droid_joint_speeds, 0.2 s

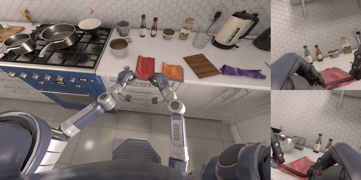R joints 48 -13 -50 109 48 -29 -36, 506 -47 478, 58 51 -63, 73 1 68, 0, tips 14 40 125, 24 48 125, 4 49 126, -10 43 56, -22 42 51. L joints 79 32 -117 109 -40 -22 90, 507 50 479, 60 -50 -63, -73 -1 -68, 0, tips 14 -41 125, 25 -51 125, 4 -51 126, -10 -43 56, -22 -42 51. Torso joints 600. Base. Head 6 57. Camera 101 7 970, 54 5 -84, 10 -100 0

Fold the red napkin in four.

[0.38, 0.02, -0.46, 0.41, -1.15, -0.60, 1.28, 1.00, 0.000, 0.000, 0.000, 0.000, 0.000, 0.000, 0.000, 0.000, 0.000, 0.000, 0.000, 0.000, 0.000, 0.000, 0.000, -0.54, 0.65, 0.20, 0.41, 1.04, -0.77, -0.16, 1.00, 0.000, 0.000, 0.000, 0.000, 0.000, 0.000, 0.000, 0.000, 0.000, 0.000, 0.000, 0.000, 0.000, 0.000, 0.000, -0.001, 0.000, 0.000, 0.00, 0.00, 0.00]
